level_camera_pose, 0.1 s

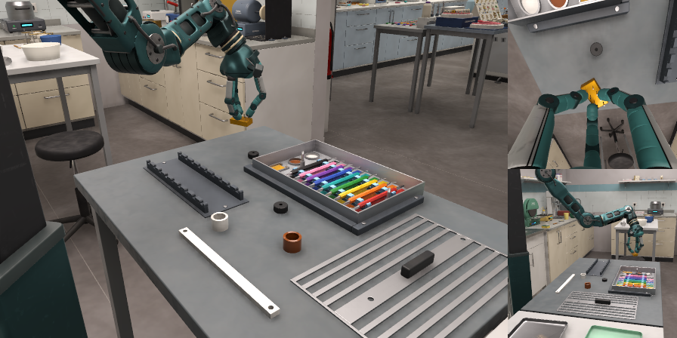R -34 306 1013, 1 100 2, -100 1 5, 17, tips 0 -17 152, 16 9 153, -14 8 152. Base. Camera 402, -1 42 91, 100 2 0
R492576503501600502400501505017t500500500i500500500m500500500 B500500500

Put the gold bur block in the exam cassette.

R493575501506599512406501535003t500503499i493496497m504497498
